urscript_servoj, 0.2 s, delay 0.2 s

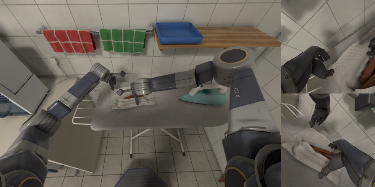R joints 14 94 -117 87 -130 50 -95, 554 1 943, 4 1 -100, 98 21 4, 96, tips 15 -13 123, 21 106 124, 4 106 125, -13 107 122, -28 104 102. L joints 26 61 -69 69 34 -68 38, 649 145 942, -2 0 -100, -100 0 2, 40, tips 15 -19 124, 21 -74 125, 4 -74 125, -13 -74 122, -28 -76 109. Torso joints 637. Base. Camera 112 -5 1494, 64 -4 -77, -7 -100 0
servoj([0.2378, 1.6343, -2.0495, 1.5160, -2.2627, 0.8697, -1.6549]) # right
rq_move(0) # right
set_thumb([0.015, -0.013, 0.123]) # right
set_index([0.021, 0.106, 0.124]) # right
set_middle([0.004, 0.106, 0.125]) # right
set_ring([-0.013, 0.107, 0.122]) # right
set_little([-0.028, 0.104, 0.102]) # right
servoj([0.4605, 1.0649, -1.2024, 1.2078, 0.5888, -1.1893, 0.6652]) # left
rq_move(150) # left
set_thumb([0.015, -0.019, 0.124]) # left
set_index([0.021, -0.074, 0.125]) # left
set_middle([0.004, -0.074, 0.125]) # left
set_ring([-0.013, -0.074, 0.122]) # left
set_little([-0.028, -0.076, 0.109]) # left
set_torso([0.637])
set_base([0.000, 0.000, 0.0000])

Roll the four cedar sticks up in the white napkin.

servoj([0.2297, 1.6149, -2.0593, 1.5131, -2.2943, 0.8674, -1.6354]) # right
set_thumb([0.016, -0.012, 0.123]) # right
set_middle([0.004, 0.106, 0.126]) # right
servoj([0.4718, 1.0536, -1.2069, 1.2245, 0.5710, -1.1725, 0.6729]) # left
set_ring([-0.013, -0.075, 0.122]) # left
set_base([0.000, 0.000, 0.0003])
